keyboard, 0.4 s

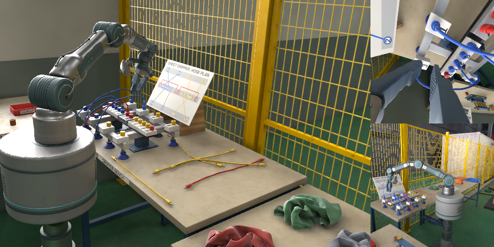R -261 541 1997, -32 94 9, -69 -16 -71, 24. Base. Camera 1599, 1 34 94, 100 -4 0

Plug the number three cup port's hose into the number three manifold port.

> a62 r18 s58 k14 e33 l6
